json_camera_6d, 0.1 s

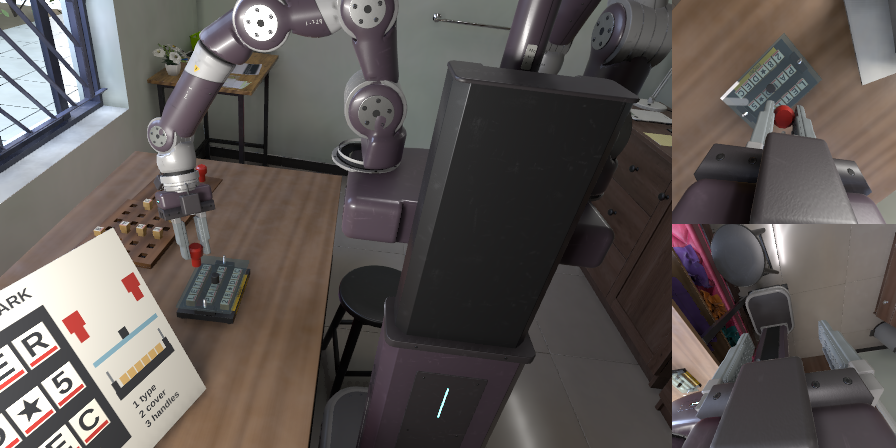R 428 -195 1081, -10 83 54, 99 12 -1, 94. L -274 50 900, 13 96 25, -83 24 -50, 29. Base. Camera 661, 10 -83 -54
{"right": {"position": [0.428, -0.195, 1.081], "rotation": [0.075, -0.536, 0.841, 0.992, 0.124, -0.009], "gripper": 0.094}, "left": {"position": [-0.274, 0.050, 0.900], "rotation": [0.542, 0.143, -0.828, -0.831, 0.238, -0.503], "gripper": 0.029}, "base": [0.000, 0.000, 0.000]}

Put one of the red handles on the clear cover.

{"right": {"position": [0.427, -0.195, 1.081], "rotation": [0.075, -0.538, 0.840, 0.992, 0.124, -0.010], "gripper": 0.094}, "left": {"position": [-0.254, 0.081, 0.856], "rotation": [0.747, 0.048, -0.663, -0.628, 0.377, -0.680], "gripper": 0.023}, "base": [0.000, 0.000, 0.000]}
